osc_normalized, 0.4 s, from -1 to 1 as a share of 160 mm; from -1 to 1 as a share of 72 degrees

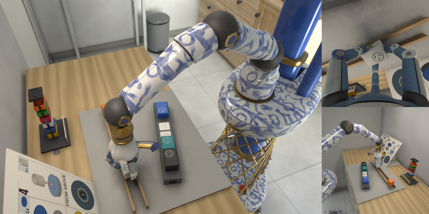R 625 -114 58, -1 0 -100, 99 16 -1, 47, tips 0 -32 146, 27 15 146, -27 16 146. Base. Camera 870 264 768, -51 -49 -71, -69 72 0

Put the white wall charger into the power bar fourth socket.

[-0.007, 0.001, 0.178, 0.000, 0.000, 0.000, 0.56, 0.000, -0.009, 0.002, 0.009, 0.004, 0.003, -0.002, 0.006, 0.007, 0.000, 0.000, 0.000]
